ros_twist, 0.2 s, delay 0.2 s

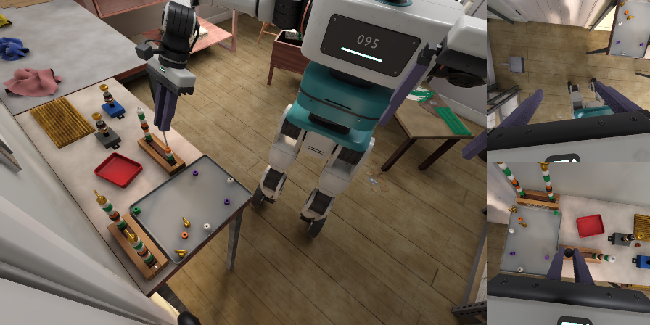R 471 -393 193, 36 -10 -93, -25 -97 0, 21. L 380 159 393, 0 0 -100, 0 -100 0, 128. Base. Camera 802 9 667, -56 -25 -79, -49 87 8

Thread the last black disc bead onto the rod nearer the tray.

right_twist: {linear: {x: 0.002, y: 0.000, z: -0.107}, angular: {x: 0.00, y: 0.00, z: 0.00}}
right_gripper: {position: 0.017}
left_twist: {linear: {x: 0.000, y: 0.000, z: 0.000}, angular: {x: 0.00, y: 0.00, z: 0.00}}
left_gripper: {position: 0.128}
cmd_vel: {linear: {x: 0.000, y: 0.000}, angular: {z: 0.00}}
